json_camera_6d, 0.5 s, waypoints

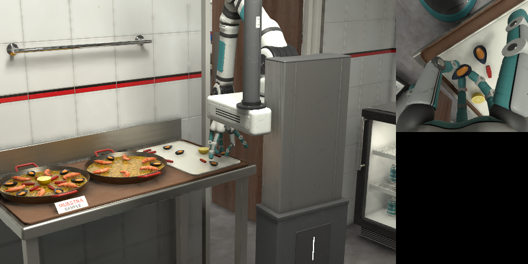R 102 80 2208, 0 97 26, -71 -18 69, 26, tips 0 -21 147, 107 -35 134, 13 18 147, -12 16 147, -106 -35 135. Base. Camera 705, 0 -97 -26
{"arm": {"position": [0.102, 0.080, 2.208], "rotation": [-0.709, 0.184, -0.681, -0.705, -0.182, 0.685], "gripper": 0.026, "thumb": [0.000, -0.021, 0.147], "index": [0.107, -0.035, 0.134], "middle": [0.013, 0.018, 0.147], "ring": [-0.012, 0.016, 0.147], "little": [-0.106, -0.035, 0.135]}, "base": [0.000, 0.000, 0.000]}

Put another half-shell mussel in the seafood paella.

{"arm": {"position": [0.004, 0.072, 2.154], "rotation": [-0.658, 0.188, -0.729, -0.753, -0.165, 0.637], "gripper": 0.011, "thumb": [0.000, -0.018, 0.146], "index": [0.106, -0.035, 0.134], "middle": [0.011, 0.016, 0.145], "ring": [-0.010, 0.015, 0.146], "little": [-0.106, -0.035, 0.135]}, "base": [0.000, 0.000, 0.000]}
